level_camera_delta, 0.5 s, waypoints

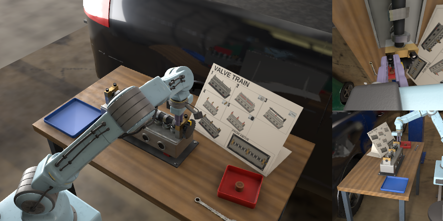R 44 838 937, 1 100 0, 51 -1 86, 12. Base. Camera 1030, 0 64 77, 100 0 0

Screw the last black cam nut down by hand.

R498500502501570500488 B500500500
